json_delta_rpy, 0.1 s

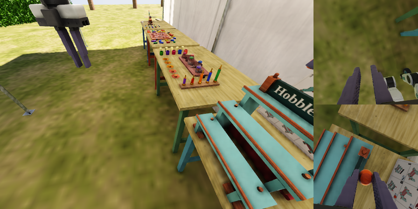R 516 -471 387, 18 11 -98, 49 -87 0, 30. L 551 300 352, 0 1 -100, -4 -100 -1, 23. Base. Head 3 43. Camera 152 4 533, 72 4 -69, 5 -100 0

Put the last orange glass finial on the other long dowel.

{"right": {"position": {"x": -0.9, "y": -0.1, "z": 0.0}, "grip": 0.19}, "left": {"position": {"x": 0.1, "y": -0.9, "z": -0.1}}, "base": {"forward": 0.0, "left": 0.0, "turn_left": 0.2}}
